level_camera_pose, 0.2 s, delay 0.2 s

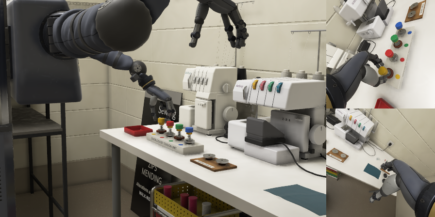R 123 -4 1037, 0 100 0, 91 0 42, 96, tips 15 -12 123, 21 106 124, 4 106 125, -13 107 122, -28 104 102. L -6 300 1729, 0 100 0, -97 0 25, 32, tips 15 -23 125, 23 -70 125, 6 -70 125, -10 -40 66, -21 -39 60. Base. Camera 1134, 0 15 99, 100 -1 0
R531499509500600500591500542096t500500500i500500500m500500500r500500500l500500500 L498575682500600500403500525032t500500500i500500500m500500500r500500500l500500500 B500500500

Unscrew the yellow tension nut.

L499575682500600500433500574032m500501500
